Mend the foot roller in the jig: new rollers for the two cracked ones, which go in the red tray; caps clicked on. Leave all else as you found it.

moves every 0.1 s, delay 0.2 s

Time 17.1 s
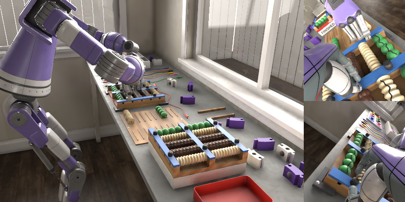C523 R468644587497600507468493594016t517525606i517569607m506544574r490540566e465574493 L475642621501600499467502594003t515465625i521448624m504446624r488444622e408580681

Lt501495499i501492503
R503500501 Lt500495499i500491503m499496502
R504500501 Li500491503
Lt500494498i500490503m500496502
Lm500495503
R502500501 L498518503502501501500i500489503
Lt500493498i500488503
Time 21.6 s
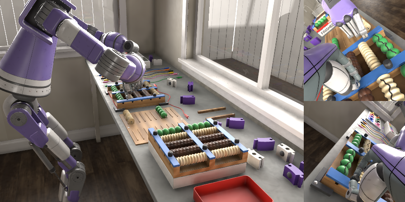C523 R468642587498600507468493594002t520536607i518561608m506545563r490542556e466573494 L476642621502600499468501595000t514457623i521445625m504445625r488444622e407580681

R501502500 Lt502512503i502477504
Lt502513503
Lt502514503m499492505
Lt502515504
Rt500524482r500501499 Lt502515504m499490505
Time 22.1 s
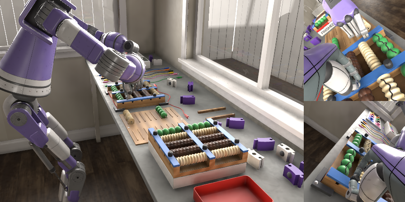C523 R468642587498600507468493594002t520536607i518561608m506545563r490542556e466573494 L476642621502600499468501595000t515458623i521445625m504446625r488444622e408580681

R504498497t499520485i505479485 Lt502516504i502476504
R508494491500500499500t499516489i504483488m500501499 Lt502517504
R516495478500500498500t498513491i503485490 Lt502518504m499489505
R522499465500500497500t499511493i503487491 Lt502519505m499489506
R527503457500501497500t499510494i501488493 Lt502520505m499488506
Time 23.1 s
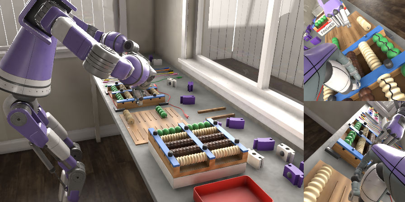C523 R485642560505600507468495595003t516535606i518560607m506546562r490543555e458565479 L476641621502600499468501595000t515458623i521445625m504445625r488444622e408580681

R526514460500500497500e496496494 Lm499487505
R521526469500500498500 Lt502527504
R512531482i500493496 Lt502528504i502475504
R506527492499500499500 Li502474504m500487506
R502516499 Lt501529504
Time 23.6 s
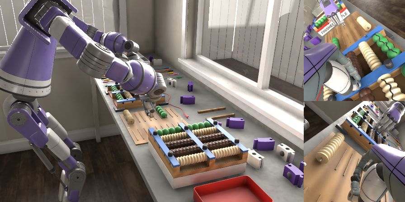C523 R497650542510599508468496595003t516535606i519560607m506546563r490543555e456566477 L476641621502600499468501595000t516458623i521446625m504445625r488444622e408580681

Rt502507497 Lt500512503i501490503m500496503
Lt499496499i500501500m500501500r500506500
R501501500 Lt499493498i500503499m500502499
Li500502499
Lt499491498i500503499
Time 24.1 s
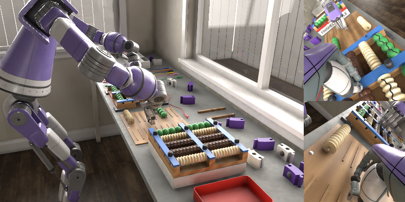C523 R497654542510599507468497595003t517535606i518560607m506546563r490543555e456568478 L476642621501600500467501595003t517464624i521447625m504447624r488449622e408580681

Lt499490497
Lt499489496i500504498m500501500
Lt499488496i500505498
Lt500487496
Lt500486495i500506498
R501502501501500497500 Lt500485495i500507498m500501500
R501504501503500491500 Lt500484494i500508497
R501506500504500488500
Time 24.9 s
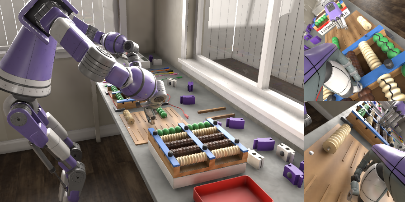C523 R497654542512599507468497595003t517535606i518560607m506546563r490543555e456568478 L476642621501600499467501594002t517464624i521446625m504448623r488450622e408580681

R502507500504500490500 Lt500485495i500507498
R502506500502501494500 Lt500486495i500506498
Lt499487496m500499500
R501501500500500499500 Lt499488496i500505498
Lt499489497i500504499
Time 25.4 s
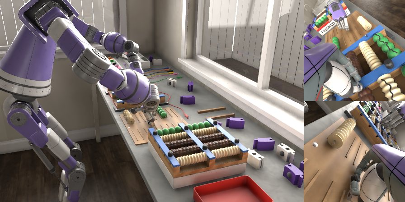C523 R498656542526596512468497595003t517535606i518560607m506546563r490543555e452568475 L476642621501600499467501594002t517464624i521446625m504448623r488450622e408580681

hold
Lt499487496i500505498
Rt501504498i501497498
R501501501500501501500t501500500i500499500 Lt499489496
Rt500499500i500501500
Rt500498500i500501500 Lt499488496
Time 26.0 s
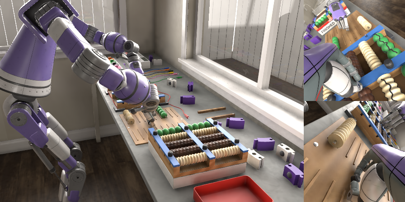C523 R498656542526596512468497595003t518535606i518561607m506546563r490543555e452568475 L476642621501600500467501594002t517463624i521446625m504448623r488450622e408580681

Rt500497501i500502500 Lt500485495i500507498m500501500
Rt500496502i500503500 Lt500482494i499509497
Rt499492501i499507500m500499504r500498504
R501500501t499491500m500498507r500497506
R502494500t499491500m500498507r500497507 Lt500485495i500507498
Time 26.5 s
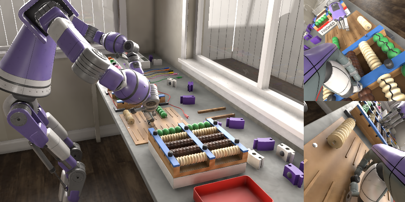C523 R498656542526596512469497595010t517530606i518565607m506545564r490543556e452568475 L476642621501600499467501594001t516463624i520446625m504449623r488450622e408580681

R502484501m500499507r500499506 Lt500488496i501506498m500499500
R502473504t500500501i500500501r500500505 Lt500490497i501504499m500498501
R502463510500500501500t501503500 Lt499492498i500503499
R504466523500500503500m500500501 Lt499493498m500498501
R506480538499500506500t500502500e519501516 Li500502499
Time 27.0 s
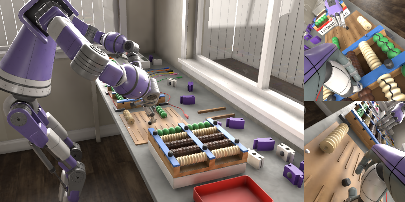C523 R498644545525596512469497595017t517524607i517569608m506543573r490540566e452563472 L476642621501600500467501594002t517464624i520446625m504448624r488450622e408580681

R507493550499499508500m500500501e528511528 Lt499494498
R508498554498499508500 Lt499493498
R507501552498499508500 Lt499490497i500504499m500499501
R507500553499499508500 Lt500485495i500507498m500501500
R507501554499499508500 Lt500483494i500508497
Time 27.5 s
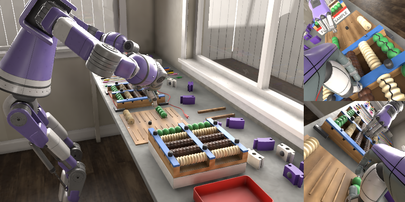C523 R500640567514599510468495595015t517526607i517569608m506543574r490540566e464567486 L476642621501600500467501594002t517464624i520446624m504448623r488450622e408580681

R507501553498500507500
R507502552498500507500e520507548 Lt500485495
R506504546499500506500e516505546 Lt500486495i500507498
R505506535499500505500 Lt500487496i500506498m500499500
R503510520500500503500
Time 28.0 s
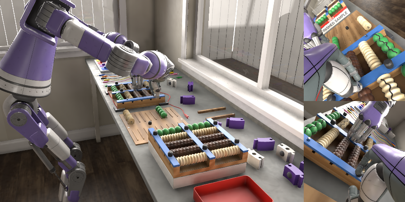C523 R502641593500600507468494595015t517526607i517569608m506543574r490540566e474573510 L476642621501600500467501594001t517463624i521446625m504449623r488450622e408580681

R502510509 Lt500488496
R502506503 Li500505498
R502502501500500500500
Lt500487496i500506498
Lt500485495i500507498m500501500
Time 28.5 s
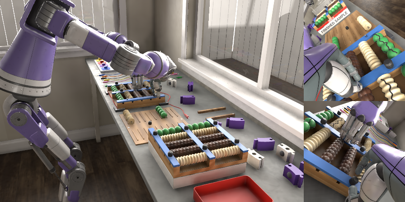C523 R502644599498600507468493595015t517526607i517569608m506543574r490540566e475575517 L476642621501600500467501594002t517463624i521446625m504448623r488450622e408580681

R501503500t501504500i501495500 Lt500484494i500508497
R501505500
R501507501i500495500 Lt500485495i500507498
R502506501t500502500i500495500 Lt500486495
Rt500502500i500495500
R501502500t500502500i500499500 Lt499488496i500505498m500499500
Rt500503499 Lt499489497
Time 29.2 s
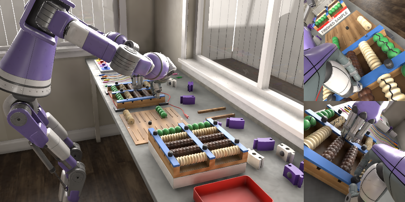C523 R503646599498600507468493595008t518530607i518562608m506543574r490540566e475576518 L476642621501600499467501594001t517464624i521446625m504449623r488450622e408580681

Rt500503499i500501499 Lt499490497i500504499m500498501
Rt500503500 Lm500499501
Rt500503500 Lt499489496i500505498
Rt500503500
Rt500502498i501495498 Lt499490497i500504499
Rt502512493i503486493m500500497r500500498 Lt499488496i500505498
Rt503521486i505478486r500500497 Lt500484495i500508498m500501500
R501500501t504524484i505477484m500500497
R501498501t503524483i505476483m500500497r500500497 Li500507498
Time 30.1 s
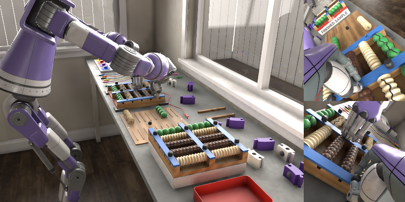C523 R503646599498600507468493595002t518535606i519562607m506543573r490540565e474576518 L476642621501600499467501594002t517464624i521446624m504448623r488450622e408580681

R501496501t503521486i505479486m500500497r500500497 Lt500486495i500506497
R501494501t502517489i504482489m500500497 Lt499490497i500503499m500498501
R502493501m500500497r500500497 Lt499493498i500502499
R502494500m500500497 Lt499494498m500497501
R501497500t502513492i503487492m500500497r500501497
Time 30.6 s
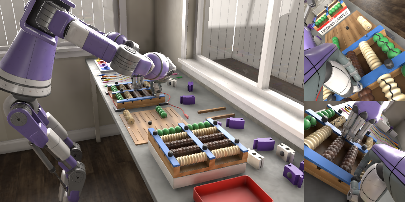C523 R502644599498600507468493595002t518535607i518561608m506543568r490540560e475575517 L476642621501600499467501594001t517464624i521446625m504448624r488450622e408580681

R501498500t501511493i502488493m500500497r500501497
Lt499489497i500504499m500499501
Rm500501498r500501499 Lt500484495i500508498m500501500
Lt500482494i500509497
Lt500483494i500508497
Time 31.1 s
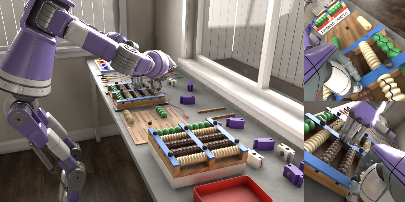C523 R502642599498600507468493595002t518535606i518561608m506544564r490541556e475574516 L476642621501600500467501594002t517464624i521446625m504448624r488450622e408580681

Rm500501499r500501500 Lt500486495i500506497
R501499497t501509495i502491495 Lt499491497i500503499m500498501
R501495490500500498500t500507496i501493496 Lt499493498i500502499
R501495476500500497500t500506497i501494497
R501498461501500496500t500505497i501495497 Lt499492498i500503499
R501502450501500496500e487492457 Lt499490497i500505499
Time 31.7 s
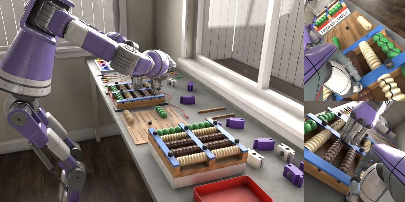C523 R503641594500600507468494595003t518535606i518561608m506545562r490543556e474573511 L476642621501600499467501594001t517463624i521446625m505448623r488450622e408580681

R501503447501500495500 Lt499488496i500506498m500499500
R501504447500500495500
R501504446500500495500i501496498 Lt499488496i500505498
R501504447501500495500
R502505445501500495500 Lt500487495i500506498m500501500
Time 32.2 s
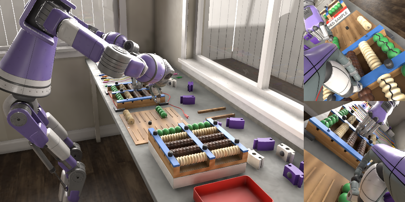C523 R503642565510599508468495595003t518535606i518561607m506545562r490543556e466569490 L476642621501600500467501594002t517463624i521446625m505447623r488450622e408580681

R501512452501500495500e481491475 Lt500485495i500507498
R501524461500500496500
R501530474i501494498
R501528488 Lt500485495
R501518498 Lt499487496i500506498m500499500
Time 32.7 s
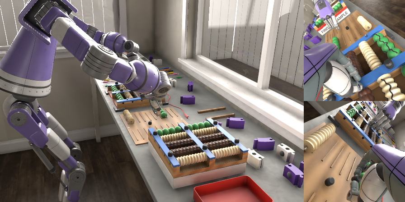C523 R504650545517598510468496595003t518535606i518561607m506545562r490543556e457567479 L476642621501600499467501594001t517464624i521446625m505448623r488450622e408580681

R501509501 Lt499489496i500505498
Lt499490497i500504499m500499501
Rt501506498i501494497
Rt501507497 Lt499488496i500505498
R501502501499500502500i501493496
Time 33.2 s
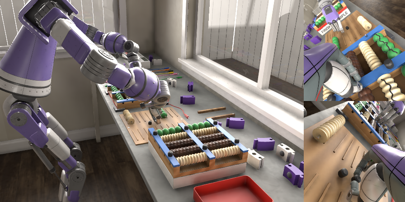C523 R504654544517598509467497595003t518535606i518561608m506545562r490543556e457570480 L476642621501600499467501594002t517464624i521447625m505448624r488450622e408580681

R502504501498500506500 Lt499489496
R502506501497500508500 Lt499490497i500504499
R501507501498500506500t501508497 Lt499488496i500505498
R501506501i501492496 Lt500485495i500506498m499500500
hold
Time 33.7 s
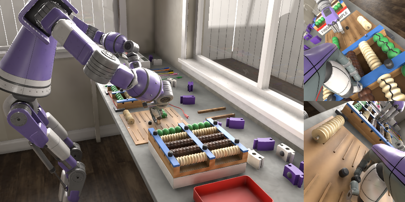C523 R503656544509599507468497595003t518535606i518561608m506545562r490543556e459572484 L476642621501600500467501594002t517464624i521446624m505448623r488450622e408580681

Rt501508496
Rt501509496
Ri502491496
Rt501505498i501495498 Lt500486495m501500500
R501501500500501500500t500499500i500499500
Ri500501500
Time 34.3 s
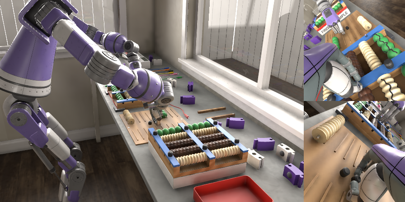C523 R504657544509599507468497595003t518535606i518561608m506545562r490543556e459572484 L476642621501600499467501594001t517464624i521446625m504448623r488450622e408580681

Rt500498500i500502500
Rt500498500i500503500
Rt500497501i499503500
Rt499492502i498507500m500499504r500499504
R501500501t499491502i499507500m500498507r500499505
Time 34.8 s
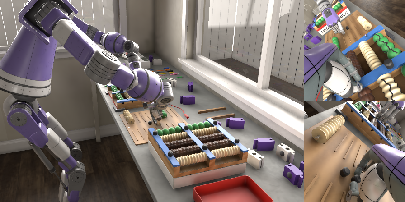C523 R504657544509599507469497595007t518532606i518563607m506545562r490543556e459572484 L476642621501600499467501594001t517464624i521446625m505448623r488450622e408580681

R502493501t499491501i500504500m500499508r500499505 Lt500485495i500507498
R502483500t499494499m500499507r500499505
R499470504t500499499i500499500m500500505r500499505
R493462511t500502499r500499504
R484465522t500503500e499481489 Lt499486496i500505498
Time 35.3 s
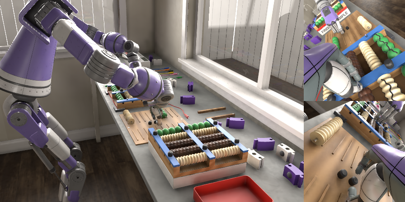C523 R504652544509599506469497595019t517522607i517570608m506543572r490541563e459569481 L476642621501600499467501594001t517464624i521447625m505448623r488450622e408580681

R474482533m500500501e501489496 Lt499487496m500499500
R467494542500500501500 Lt499488496
R466500544 Lt499490497i500504499m500499501
R466501545
R465501545 Lt499488496i500505498
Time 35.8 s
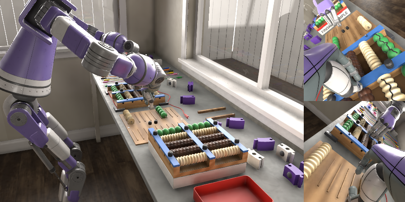C523 R491640559509599506469497595016t517525607i517569607m506543574r490540566e460565480 L476642621501600499467501594002t517464624i521446625m505448623r488450622e408580681

R466501544 Lt499489496
R466500545e512513521 Lt499490497i500504499
R468500547501500501500e513516527
R474500548501500503500e513519533 Lt499488496i500505498
R477501552500500505500e513521540
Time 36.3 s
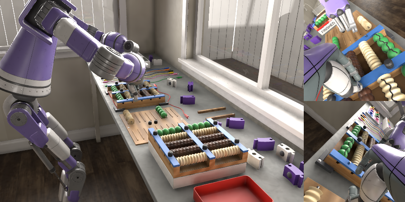C523 R473640581509599506468497595016t517525607i517569607m506543574r490540566e465571490 L476642621501600500467501594002t517464624i521446625m505448624r488450622e408580681

R481501554500500505500 Lt499489496
R484501552500499505500 Li500505499
R486503549500499505500 Lt499487496i500506498
R490506539500499504500 Lt500483494i499508497m500501499
R495510523 Lt500483494
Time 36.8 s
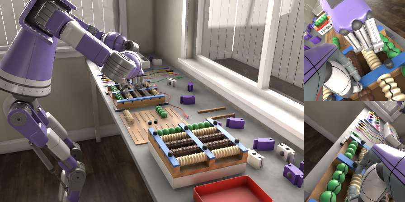C523 R461641607501600506468494595016t517525607i517569607m506543574r490540566e470581512 L476642621501600500467501594002t517464624i521446625m505448623r488450622e408580681

R498510510501500501500 Lt500484495i500507498
Lm500500501
R501502501
hold
Lt499489496i500505498m500499500
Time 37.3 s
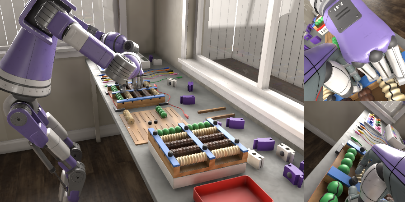C523 R458644616498600507468493594016t517525607i517569607m506543574r490540566e469584518 L476642621501600499467501594001t517464624i521446625m505449624r488450622e408580681

R502502500t501504500i501495500 Lt499493498i500502499m499497501
R502505500 Lt499495498i500501499
R501507500i500495500
R501507501t500502500i500495500 Lt499492498i500503499
Rt500502500i500495500 Lt500487496i500506498m500500501
R501502500t500502500i501495500 Lt501479492i500510496m500502499
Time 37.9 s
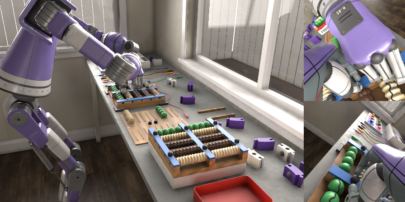C523 R459646616498600507468493594009t518529607i518563608m506543574r490540566e469585518 L476642621501600500467501594002t517464624i521446624m504448623r488450622e408580681

Rt500503500i500501500 Lt501478491i500511496
Rt500504500 Lt501479492
Rt500504500 Lt500481493i499510497
Rt500501500i500499500 Lt500482494i499509497m500499501
Rt500505497i501492497m500500499r500500499 Lt500485495i499507498
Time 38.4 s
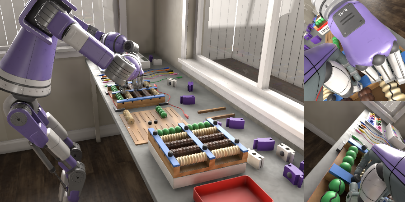C523 R459646616498600507468493594005t518533607i518563608m506543574r490540566e469585518 L476642621501600499467501594000t517464624i521446625m504450622r488450622e408580681

Rt502514491i503484491m500500497r500500497 Lt500488496i500505498m500498501
Rt503523484i505477484 Lt499491497i500503499m500497501
Rt504526482i506476483m500500497r500500497 Lt499494498i500502499
R501500500i506475483m500500497r500500497
R501497500500500501500m500500497 Lt499493498i500503499
R501496500t504526481m500500497r500500497 Lt500489497i500505499m500500501
R501494501i506475481m500500497r500501497 Lt500484495i500507498m500501500
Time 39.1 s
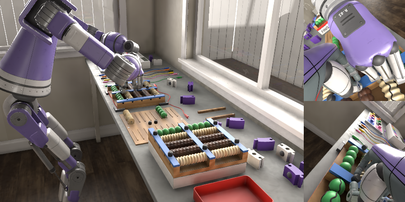C523 R459646616498600507468493594003t518534607i518561608m507543569r490540561e469585518 L476642621501600500466500594002t517464624i521446624m504448623r488450622e408580681

R501492501 Li500508497
R501491501m500500497r500501498 Lt500486495i500506498
R501495500 Lt499489496i500505498m500499500
R502498500m500501498r500501498 Lt499492497i500503499m500498501
R502499500 Lt499493498i500502499
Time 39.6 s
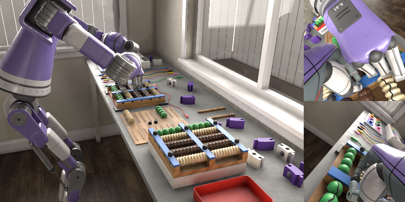C523 R458643616498600507468493594002t519535607i518561609m507543565r490542557e470584518 L476642621501600500466501594001t517464624i521446625m504449623r488450622e408580681

Lt499492498i500503499
Rt501524482i506475480m500501499r500501499 Lt499487496i500506498m500499500
Lt500485495i500507498m500501500
hold
hold
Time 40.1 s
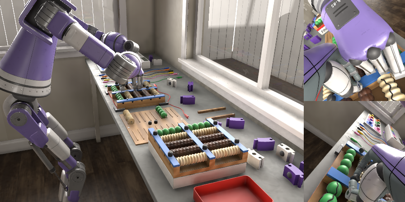C523 R459642616498600507468493594002t521536606i518561609m507545563r490543556e470584518 L476642621501600500467501594002t517464624i521446625m504448623r488450622e408580681

R503496495t500522484i506476482 Lt499486495i499506498m500499500
R506493486t499518488i505479485 Lt499488496i499505498
R511494471t498514490i504483488 Lt499490497i500504499m500498501
R515499459t497512492i503485490e498484463
R517501451t497511493i503486491 Lt500489497
R518501450t499510494i501488492
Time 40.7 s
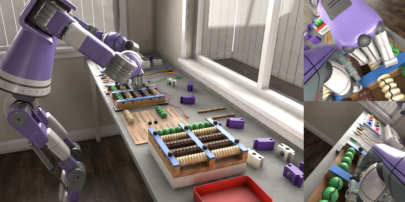C523 R461640608498600507468493594003t520535606i518560608m507545563r490543555e469580508 L476642621501600499467501594002t517464624i521446625m504448623r488450622e408580681

R520501452500500498500t503509495i498490494 Lt499490497
R523501454500500495500t503509496i500491495 Lt499492498i500503499
R527503455500500492500 Lt499493498i500502499m500498501
R528508459500501490500t502509496 Lt499494498
R523522470500501491500
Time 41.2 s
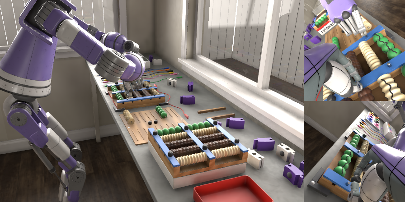C523 R472640583503600508468494594003t516534606i518559607m507545563r490543555e463571488 L476642621501600500467501594002t517464624i521446625m504448624r488450622e408580681

R515534481500500495500t502508496i502492496 Lt499493498
R507533492 Lt499489496i500505498m500499500
R504525498 Lt500485495i500507498m500501500
R501513501e502503504 Lt500484495
Lt500481493i499509497m500502500
